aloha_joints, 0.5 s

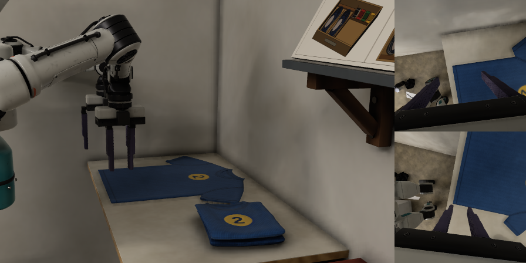R joints 111 -10 -117 71 -59 70 -11, 446 93 105, 0 0 -100, 99 -15 0, 42. L joints 103 56 -109 84 98 -82 103, 511 377 98, 0 0 -100, 98 -22 0, 128. Torso joints 337. Base. Camera -38 -1137 489, 50 84 -21, 86 -51 2
[1.790, 0.981, -1.911, 1.462, 1.710, -1.431, 1.802, 1.00, 1.929, -0.176, -2.049, 1.244, -1.028, 1.217, -0.184, 0.33, 0.337, 0.000, 0.000, 0.000]

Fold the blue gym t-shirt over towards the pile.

[1.791, 0.982, -1.910, 1.462, 1.711, -1.432, 1.802, 1.00, 1.923, -0.196, -2.068, 1.224, -1.016, 1.204, -0.118, 0.31, 0.337, 0.000, 0.000, 0.001]
